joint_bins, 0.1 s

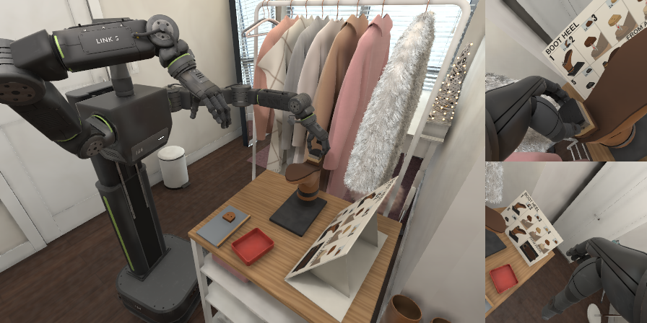R joints 155 34 -122 98 112 -72 55, 492 -133 526, 0 0 -100, 100 0 0, 81, tips 13 -10 103, 18 89 104, 3 90 105, -11 90 102, -24 88 86. L joints 88 41 -82 61 80 -58 8, 701 288 261, 1 0 -100, -98 21 0, 34, tips 12 -16 104, 20 -63 105, 7 -63 105, -8 -34 50, -18 -33 45. Torso joints 738. Base. Camera 812 -615 761, -37 76 -53, 90 43 -1

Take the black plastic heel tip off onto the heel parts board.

128 128 128 128 128 128 128 255 128 128 128 128 128 128 128 128 128 128 128 128 128 128 128 129 128 128 128 128 127 128 60 128 127 128 128 128 128 128 128 128 128 128 127 128 128 128 128 128 128 128
